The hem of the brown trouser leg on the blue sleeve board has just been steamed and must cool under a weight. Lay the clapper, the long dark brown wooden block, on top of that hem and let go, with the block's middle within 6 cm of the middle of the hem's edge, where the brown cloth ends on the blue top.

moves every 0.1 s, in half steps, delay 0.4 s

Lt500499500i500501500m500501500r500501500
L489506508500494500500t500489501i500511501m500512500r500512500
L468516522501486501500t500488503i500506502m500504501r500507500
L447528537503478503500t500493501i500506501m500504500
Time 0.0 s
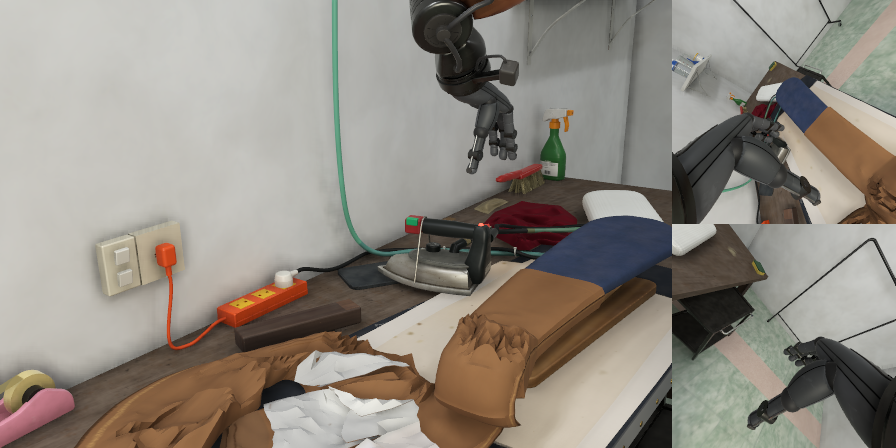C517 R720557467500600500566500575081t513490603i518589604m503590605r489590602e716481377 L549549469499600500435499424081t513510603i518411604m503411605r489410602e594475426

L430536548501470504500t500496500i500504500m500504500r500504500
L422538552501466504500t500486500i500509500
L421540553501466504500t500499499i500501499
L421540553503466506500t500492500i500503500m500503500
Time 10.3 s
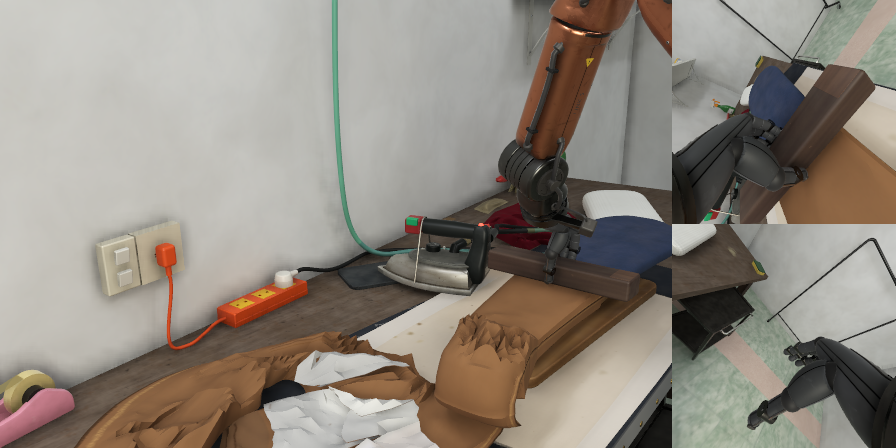C517 R720557467500600500566500575081t513490603i518589604m503590605r489590602e717481377 L581600493494599509432503427040t512488604i517436605m503435605r490435602e581487442

hold
Lt502467491i500518496m501510498r500504500
L500504500t500488498i500506499m500504499r500501500
L500502500t500501500i500499500m500499500r500499500
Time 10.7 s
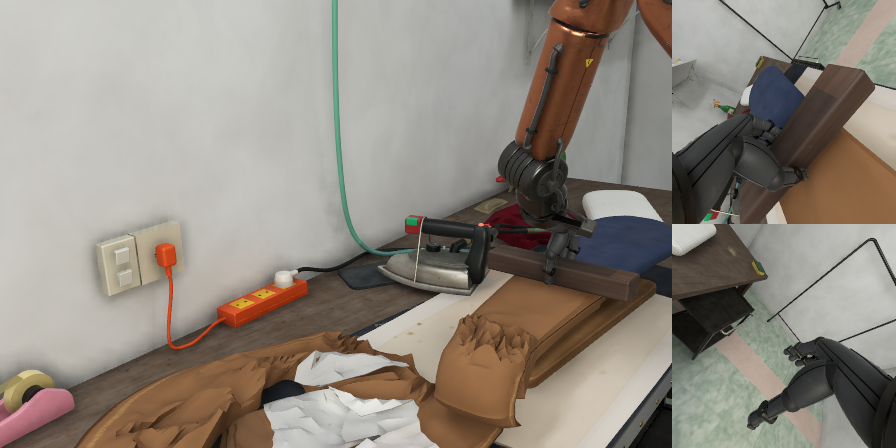C517 R720557467500600500566500575081t513490603i518589604m503590605r489590602e717481377 L581600493494599509432503427040t511488604i517436605m503435605r490435602e581487442

L500500500t500503500i500497500m500497500r500497500
Lt500504499i500495500m500495500r500494500
L500496500t501515499i500483500m500483500r500484500
Lt501524497i501478499m500477500r500479500
L500492500t501518499
L500482500t500508499m500490499r500490499
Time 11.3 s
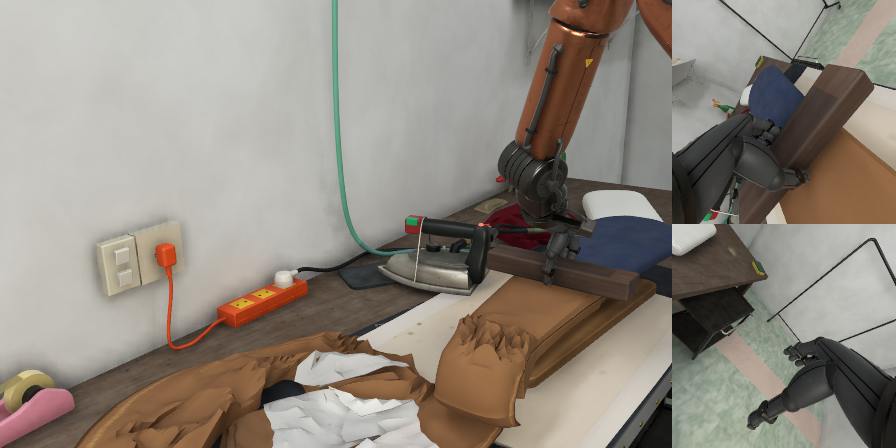C517 R720557467500600500566500575081t513490603i518589604m503590605r489590602e717481377 L581600493494599509432503427044t512491604i517434605m503434605r490434602e581487442

L500468500
L500450500
L499436501r500499500
L491422508
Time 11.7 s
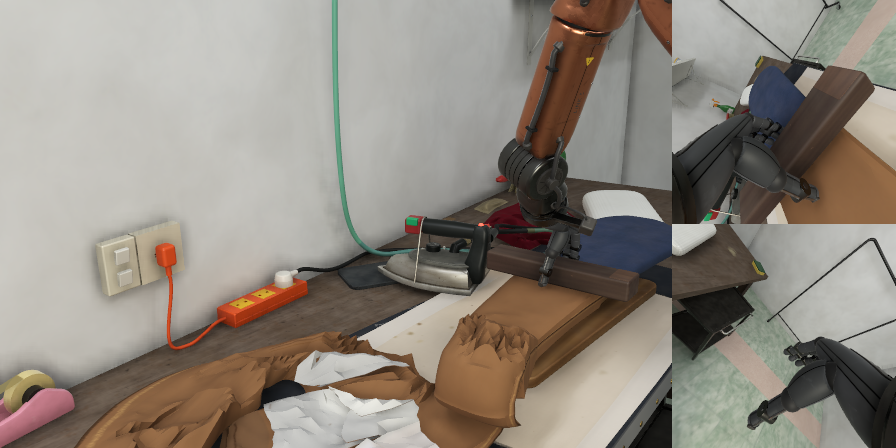C517 R720557467500600500566500575081t513490603i518589604m503590605r489590602e717481377 L581599493494599509432502427081t512511603i517413605m503413606r490414603e581487442

L487412515
L483414519
L481426521
L487456515
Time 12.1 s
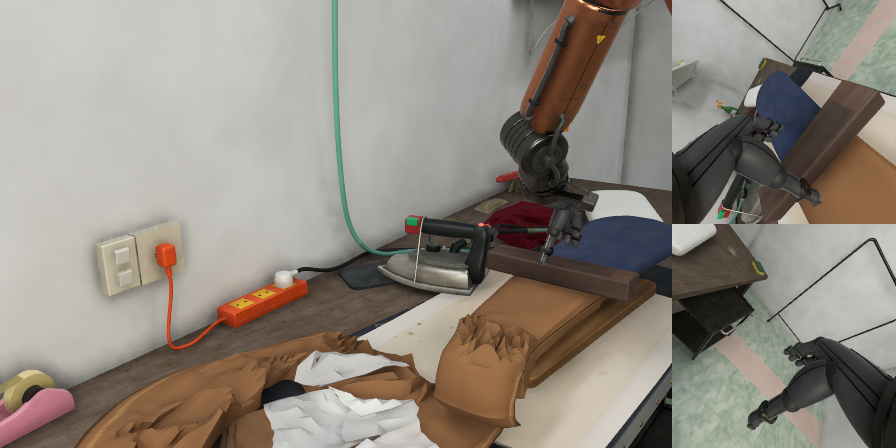C517 R720557467500600500566500575081t513490603i518589604m503590605r489590602e717481377 L581589494494599509432502427081t512511603i518411604m503410605r490410602e587481437

hold
hold
hold
hold
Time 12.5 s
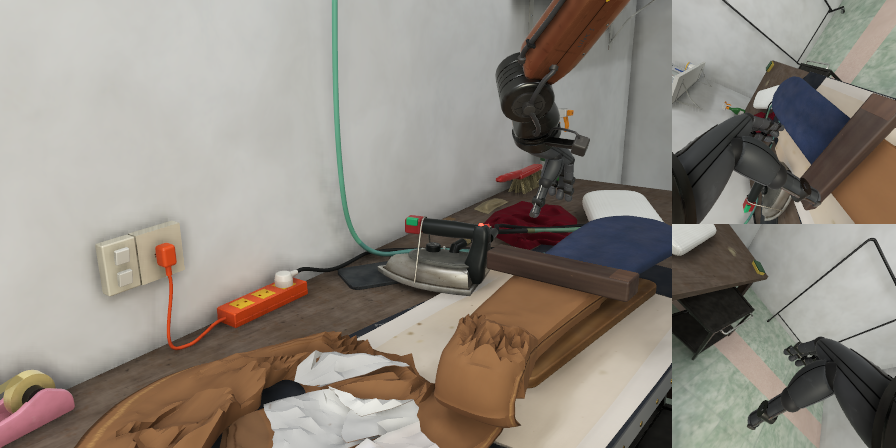C517 R720557467500600500566500575081t513490603i518589604m503590605r489590602e717481377 L577570498494599509432502427081t512511603i518411604m503410605r490410602e594476430

hold
hold
L500500500
hold
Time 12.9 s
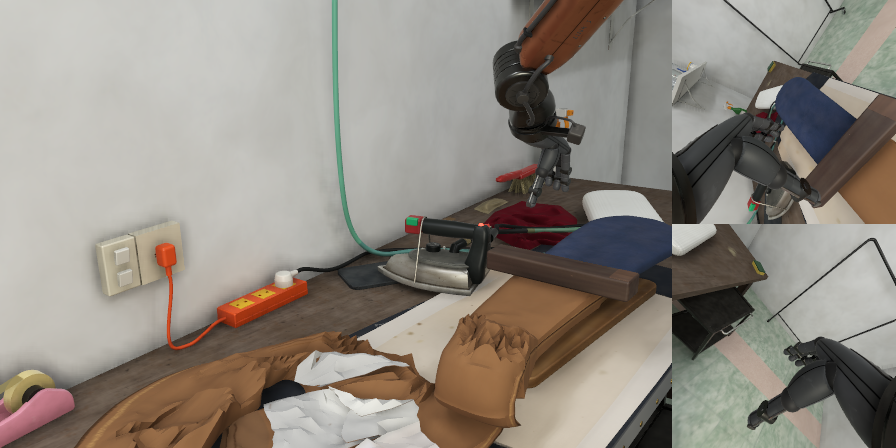C517 R720557467500600500566500575081t513490603i518589604m503590605r489590602e717481377 L577570498494599509432502427081t512511603i518411604m503410605r490410602e594476430

hold
hold
hold
hold
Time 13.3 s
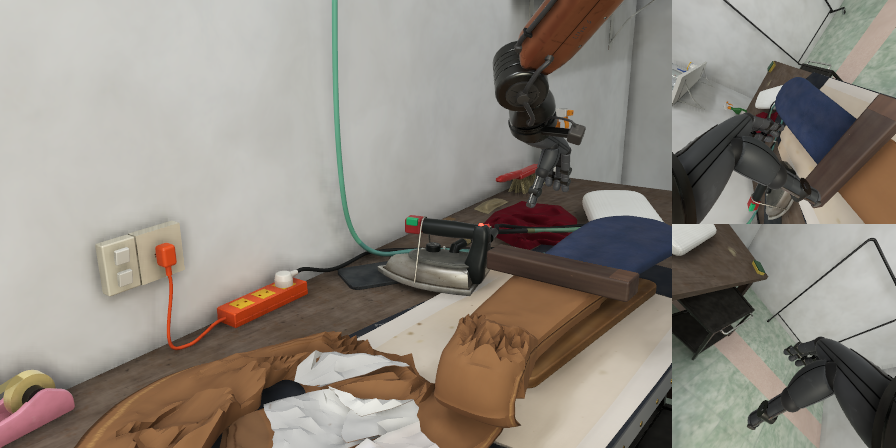C517 R720557467500600500566500575081t513490603i518589604m503590605r489590602e717481377 L577570498494599509432502427081t512511603i518411604m503410605r490410602e594476430

hold
hold
hold
hold
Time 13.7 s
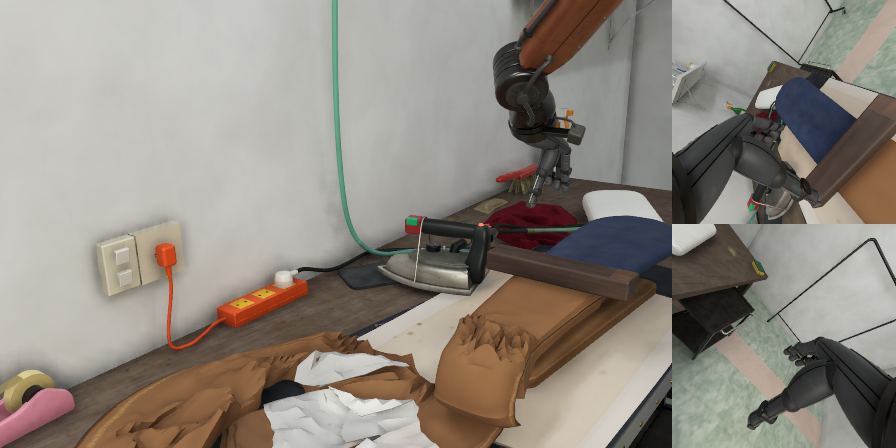C517 R720557467500600500566500575081t513490603i518589604m503590605r489590602e717481377 L577570498494599509432502427081t512511603i518411604m503410605r490410602e594476430

done
